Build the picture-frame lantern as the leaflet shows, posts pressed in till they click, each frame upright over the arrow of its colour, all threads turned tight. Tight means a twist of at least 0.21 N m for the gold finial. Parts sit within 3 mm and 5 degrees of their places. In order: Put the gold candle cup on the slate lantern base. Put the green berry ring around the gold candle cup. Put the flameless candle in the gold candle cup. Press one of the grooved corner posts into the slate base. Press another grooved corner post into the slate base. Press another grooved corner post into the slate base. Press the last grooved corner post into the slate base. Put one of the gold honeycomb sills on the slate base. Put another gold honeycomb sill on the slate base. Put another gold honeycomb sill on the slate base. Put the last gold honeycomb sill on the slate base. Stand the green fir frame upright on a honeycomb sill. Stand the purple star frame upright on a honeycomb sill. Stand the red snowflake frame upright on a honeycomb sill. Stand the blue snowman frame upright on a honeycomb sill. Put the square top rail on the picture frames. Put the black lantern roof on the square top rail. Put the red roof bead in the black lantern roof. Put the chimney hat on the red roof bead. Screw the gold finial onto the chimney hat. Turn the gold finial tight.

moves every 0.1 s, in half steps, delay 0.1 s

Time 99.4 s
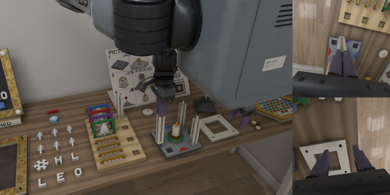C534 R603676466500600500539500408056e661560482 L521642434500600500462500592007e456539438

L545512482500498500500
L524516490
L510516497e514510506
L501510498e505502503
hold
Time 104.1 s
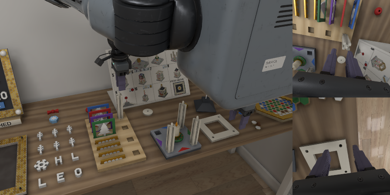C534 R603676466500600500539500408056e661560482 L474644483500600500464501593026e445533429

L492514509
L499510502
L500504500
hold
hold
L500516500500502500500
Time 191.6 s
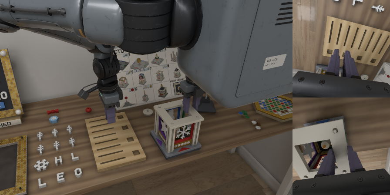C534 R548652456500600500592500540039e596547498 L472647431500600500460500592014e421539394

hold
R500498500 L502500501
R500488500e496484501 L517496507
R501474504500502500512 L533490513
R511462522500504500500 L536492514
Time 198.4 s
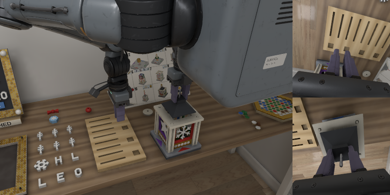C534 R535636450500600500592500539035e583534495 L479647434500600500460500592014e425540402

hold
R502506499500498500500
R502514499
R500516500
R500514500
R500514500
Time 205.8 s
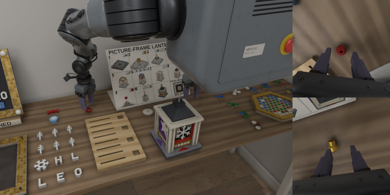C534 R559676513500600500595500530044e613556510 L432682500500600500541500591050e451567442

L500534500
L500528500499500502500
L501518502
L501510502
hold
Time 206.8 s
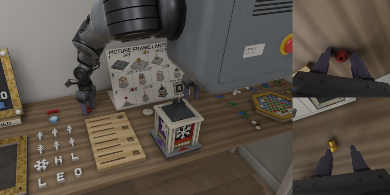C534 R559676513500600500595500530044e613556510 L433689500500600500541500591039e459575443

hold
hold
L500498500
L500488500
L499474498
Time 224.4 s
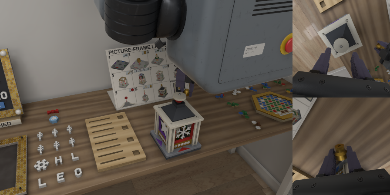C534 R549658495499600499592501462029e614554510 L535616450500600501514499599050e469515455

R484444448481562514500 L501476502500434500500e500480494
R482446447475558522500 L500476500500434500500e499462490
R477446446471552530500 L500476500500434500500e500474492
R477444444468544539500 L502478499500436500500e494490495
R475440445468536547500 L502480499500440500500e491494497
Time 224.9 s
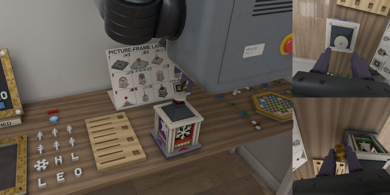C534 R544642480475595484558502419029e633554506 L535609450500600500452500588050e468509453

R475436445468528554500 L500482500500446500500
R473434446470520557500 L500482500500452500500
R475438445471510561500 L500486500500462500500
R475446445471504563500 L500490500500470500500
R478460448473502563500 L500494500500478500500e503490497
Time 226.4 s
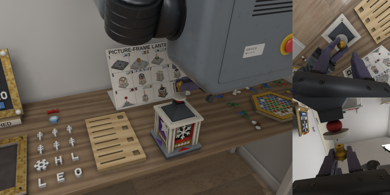C534 R532619448408500460540500408029e660574483 L535603450500600500413500550050e467506452

hold
R500502500
R501506502
R501508502
R501510502
R500512500
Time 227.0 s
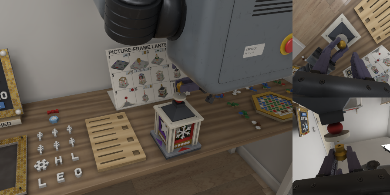C534 R533620449408500460540500408029e660574483 L535603450500600500413500550050e467506452

R500510500
R498508501
R498508501
R500508500
hold
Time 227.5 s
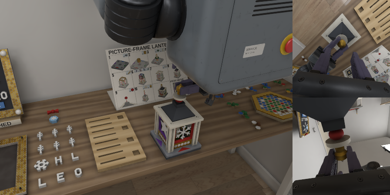C534 R532623449408500460540500408029e659576483 L535603450500600500413500550050e467506452

R500500500500500500500
hold
hold
hold
hold
hold
R500500500500500500535
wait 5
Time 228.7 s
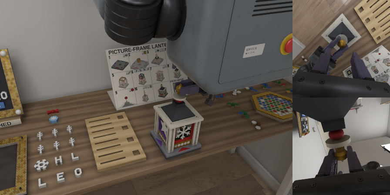C534 R532623449408500460540500408044e659576483 L535603450500600500413500550050e467506452

hold
hold
hold
R502518501 L500516500
R507544502 L500542500
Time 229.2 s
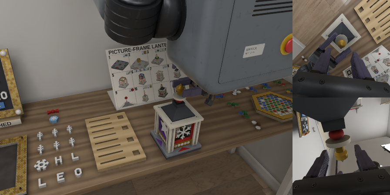C534 R533625449408500460540500408064e658576483 L535605450500600500413500550050e467507452

R509560503 L500560500
R509564503 L498566501
R507546502 L498564501
R502518499502502499466 L500560500500500500475
L500542500e509524508
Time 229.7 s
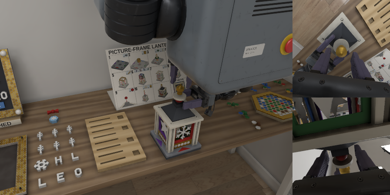C534 R534637450408500460540500408064e655581481 L535620450500600500413500550050e469517456

R501500502500500500500 L498518501
hold
R500500500
hold
hold
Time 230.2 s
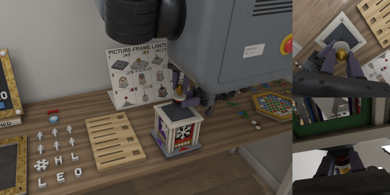C534 R534637450408500460540500408036e656582481 L535624450500600500413500550029e470521457

hold
R500500500500500500492 L500500500500500500495
L500500500500528500500
L500500500500574500500
L500500500500600500500e510478499
L500500500500606500500
L500500500500608500500
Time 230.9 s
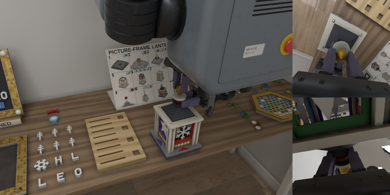C534 R534637450408500460540500408036e655582481 L535624450500600500454500589029e472517457

L500500500500608500500e510474497
L500500500500608500500
L500500500500608500500
L500500500500606500500e516476497
L500500500500606500500
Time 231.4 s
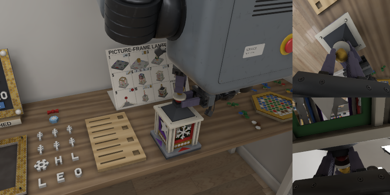C534 R534637450408500460540500408036e656582481 L535624450500600500553500585029e476511456

L500500500500608500500
L500500500500608500500e517476495
L500500500500608500500
L500500500500608500500
L500500500500608500500e519476494
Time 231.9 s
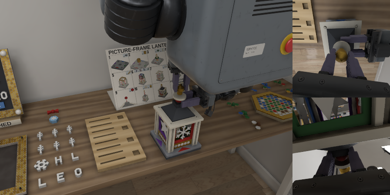C534 R534637450408500460540500408036e656582481 L535625450500600500600500498029e480505455

L500500500500608500500
L500500500500608500500
L500500500500608500500
L500500500500608500500e525476492
L500500500500608500500e513486496
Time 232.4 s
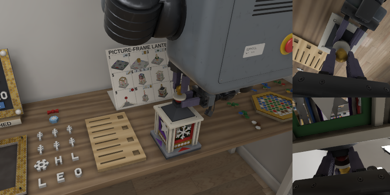C534 R534637450408500460540500408036e655581481 L535625450500600500549500413029e486499453

L500500500500608500500e500502500
L500500500500608500500
L500500500500608500500e498502501
L500500500500606500500e496504501
L500500500500606500500
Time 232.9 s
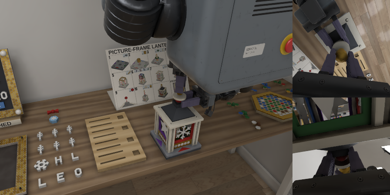C534 R535637450408500460540501408036e656582481 L535625450500600500450500413029e486499453

L500500500500608500500e496504501
L500500500500608500500
L500500500500608500500
L500500500500580500500
L500500500500534500500
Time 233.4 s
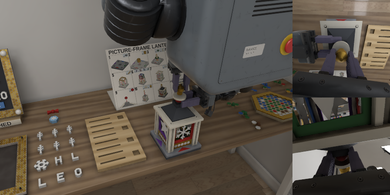C534 R534637450408500460540500408036e656582481 L535625450500600500401500488029e487497453

L500500500500508500500
hold
L500500500500500500510
hold
hold
hold
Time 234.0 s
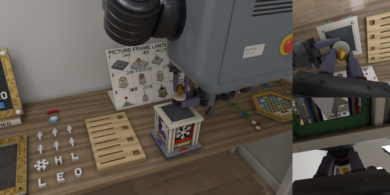C534 R535637450408500460540500408036e656582481 L535625450500600500400500504029e488497453

hold
hold
hold
L500500500500470500500
R502500499 L502500499500426500500
L502500499500400500500
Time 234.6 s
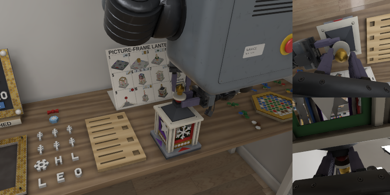C534 R535637450408500460540500408036e656582481 L535625450500600500401500486039e486498453

L502500499500394500500
L500500500500392500500e483518505
L500500500500392500500
L500500500500394500500
L500500500500394500500
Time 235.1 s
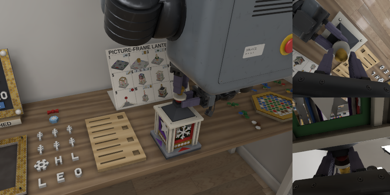C534 R535637450408500460540500408036e656582481 L535625450500600500460500408039e480505455

L500500500500392500500
L500500500500392500500e487518504
L501500502501392502500
L500500500501392502500
L500500500500392500500
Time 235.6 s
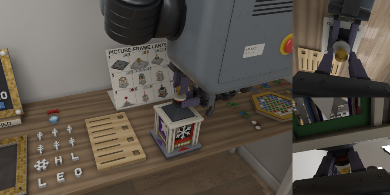C534 R535637450408500460540500408036e656582481 L535625450500600500559500419039e476511456

L500500500500394500500
L500500500500394500500e492520502
L502500499500392500500
L500500500500392500500
L500500500500392500500e490518501
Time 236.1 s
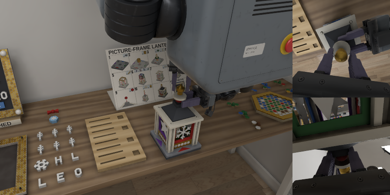C534 R535637450408500460540500408036e656581481 L535625450500600500600500498039e473516457

L499500498501392502500
L500500500501394502500
L500500500500394500500
L500500500500392500500e492518500
L500500500500392500500
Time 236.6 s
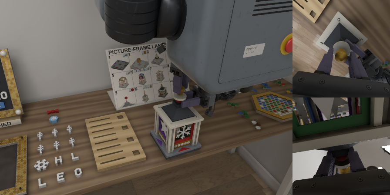C534 R535637450408500460540500408036e656581481 L535624450500600500553500585039e470522457

L500500500500392500500
L500500500500392500500e500502500
L500500500500394500500e508484500
L500500500500394500500
L499500498500392500487
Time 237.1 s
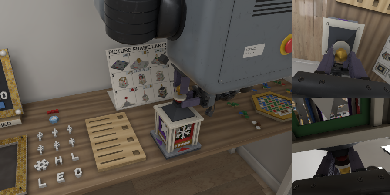C534 R535637450408500460540500408036e656582481 L535624450500600500445500584039e469525457

L500500500500420500500e498512501
L500500500500466500500
hold
hold
L500502500500500500495
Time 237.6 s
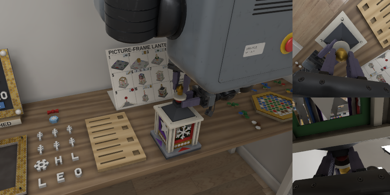C534 R535637450408500460540500408036e656581481 L535624450500600500413500550029e469526457

hold
L500502500500530500500
L500502500500574500500
L500502500500600500500
L500502500500608500500e510476499
L500502500500610500500
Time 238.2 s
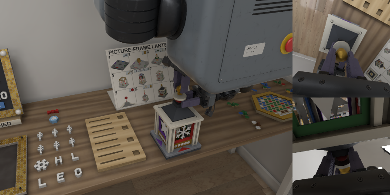C534 R535637450408500460540500408036e656581481 L535624450500600500463500593029e470523457

L500502500500608500500
L500502500500608500500
L500502500500610500500e516474499
L500502500500610500500
L500502500500608500500
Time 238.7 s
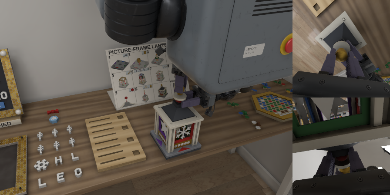C534 R535637450408500460540500408036e656581481 L535624450500600500561500579029e473516457

L500502500500608500500
L500502500500608500500e516476497
L500502500500610500500
L500502500500608500500
L500502500500608500500
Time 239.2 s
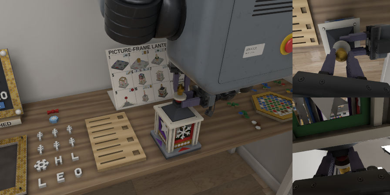C534 R535637450408500460540500408036e656581481 L535624450500600500600500498029e476512456

L500502500500608500500e518474497
L500502500500608500500
L500502500500608500500
L500502500500608500500e519478494
L502502499500608500500
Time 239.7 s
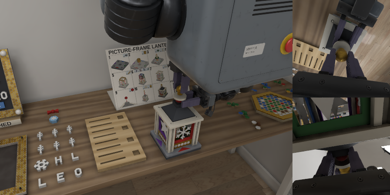C534 R535637450408500460540500408036e656581481 L535625450500600500549500413029e480506455

L502502499500608500500
L502502499500608500500e519476494
L502502499500608500500
L502502499500608500500
L502502499500608500500e501502502
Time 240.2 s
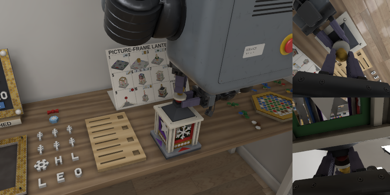C534 R535637450408500460540500408036e656582481 L535625450500600500441500419029e486498453

L502502499500608500500
L502502499498606501500
L500502500498606501500
L500502500500578500500
L499502498500534500500
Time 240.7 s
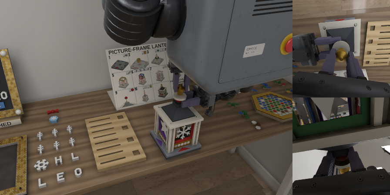C534 R535637450408500460540500408036e656581481 L535625450500600500400500499029e489496452

L499502498500508500500
hold
L500502500500500500510
hold
hold
hold
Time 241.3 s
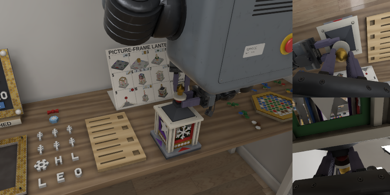C534 R535637450408500460540500408036e656581481 L535625450500600500400500504031e489496452

hold
hold
hold
L500498500500470500500
L500498500500426500500
L500500500500400500500e481518506
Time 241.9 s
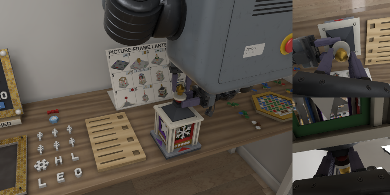C534 R535637450408500460540500408036e656581481 L535625450500600500403500477039e487498453

L502502499500394500500
L502500499500392500500
L500500500500392500500e477518507
L498500501500394500500
L500500500500392500500
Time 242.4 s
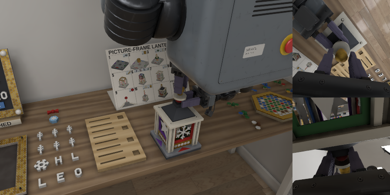C534 R535637450408500460540500408036e656582481 L535625450500600500470500405039e481504455

L500500500500392500500
L500500500500392500500e487518504
L500500500500392500500
L500500500500392500500
L500500500501392502500
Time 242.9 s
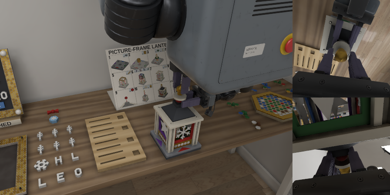C534 R535637450408500460540500408036e656581481 L535625450500600500567499426039e476510456

L500502500501394502500
L500500500500394500500e492520502
L500500500500392500500
L500500500500392500500
L500500500500392500500e490520501
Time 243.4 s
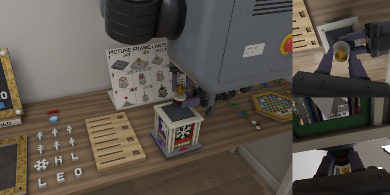C534 R535637450408500460540500408036e656581481 L535625450500600500600500509039e474515457

L500500500500392500500
L500500500500394500500
L500500500500394500500
L500502500500392500500e496518501
L500500500500392500500
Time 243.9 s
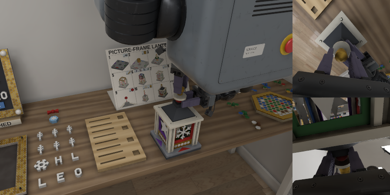C534 R535637450408500460540500408036e656582481 L535625450500600500543500590039e470522457

L500500500500392500500
L500500500498394501500
L500500500498394501500e500500500
L500500500500392500500e508484500
L499500498500392500487
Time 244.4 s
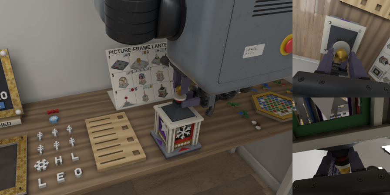C534 R535637450408500460540500408036e656582481 L535625450500600500444500583039e469525457

L499500498500422500500
L500500500500466500500
L500500500500492500500
hold
L500500500500500500495
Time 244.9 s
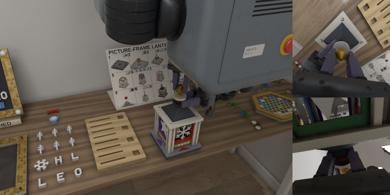C534 R535637450408500460540500408036e656582481 L535625450500600500413500549029e468526457

hold
L500500500500530500500e506488500
L500500500500574500500
L500500500500600500500
L500500500500606500500e510478499
L500500500500606500500
